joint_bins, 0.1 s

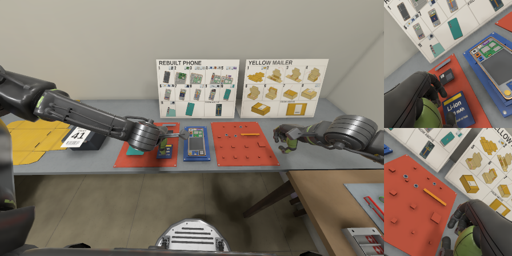R joints 119 87 -121 130 -117 60 -131, 407 -330 76, -1 1 -100, 100 4 -1, 7, tips 17 31 107, 18 63 108, 7 44 74, -10 40 66, -22 39 60. L joints 115 35 -125 133 52 -72 114, 413 123 48, 1 0 -100, -99 -11 -1, 17, tips 17 -24 106, 17 -69 108, 6 -43 74, -10 -40 66, -21 -39 60. Torso joints 326. Base. Camera 101 1 491, 69 2 -72, 3 -100 0

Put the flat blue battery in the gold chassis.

128 128 128 128 128 128 128 19 128 128 128 128 128 128 128 128 128 128 128 128 128 128 128 128 128 128 128 128 128 128 45 128 128 128 128 128 128 128 128 128 128 128 128 128 128 128 128 128 128 128
